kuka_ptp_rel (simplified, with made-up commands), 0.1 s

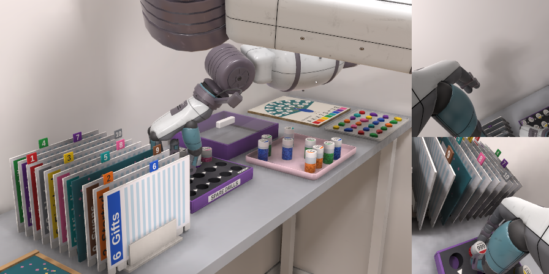R joints 103 30 -87 88 62 -50 24, 828 27 857, 1 0 -100, 77 64 1, 13, tips 22 35 153, 24 80 155, 9 56 78. L joints 122 24 -55 85 58 -105 47, 831 66 1326, 0 0 -100, -100 0 0, 119, tips 22 14 152, 30 -130 154, 6 -130 154. Torso joints 430. Camera 145 890 1325, 54 -78 -33, -82 -57 0

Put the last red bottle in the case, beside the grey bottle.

R: PTP_REL {A1 0.41, A2 0.13, A3 0.29, A4 0.38, A5 0.32, A6 -0.56, A7 0.03}
R: GRIP(22.1)
R: SET_thumb({thumb_x 0.0, thumb_y -2.8, thumb_z 0.0})
R: SET_index({index_x -0.6, index_y 2.9, index_z 0.0})
R: SET_middle({middle_x 0.0, middle_y -0.5, middle_z 3.6})
L: PTP_REL {A1 0.01, A2 0.03, A3 0.02, A4 0.07, A5 0.01, A6 -0.03, A7 0.03}
